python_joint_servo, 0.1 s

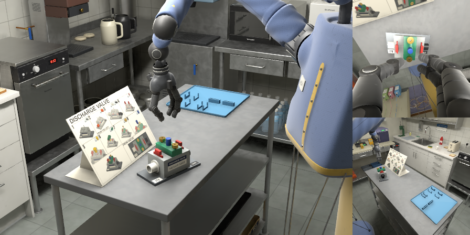R joints -43 139 37 125 -60 21 -52, 603 -307 256, -9 -3 -100, -83 -56 9, 30, tips 0 -27 176, 15 25 178, -15 26 178. Torso joints 821. Base. Camera 776 1456 1025, -11 -91 -40, -99 13 -2
arm.servo_j([-0.754, 2.424, 0.644, 2.185, -1.049, 0.371, -0.907])
arm.gripper.move(0.030)
arm.move_thumb(0.000, -0.027, 0.176)
arm.move_index(0.015, 0.025, 0.178)
arm.move_middle(-0.015, 0.026, 0.178)
torso.move(0.821)
base.move(0.000, 0.000, 0.000)

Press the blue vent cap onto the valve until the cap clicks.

arm.servo_j([-0.749, 2.426, 0.645, 2.184, -1.053, 0.381, -0.908])
arm.move_index(0.015, 0.025, 0.179)
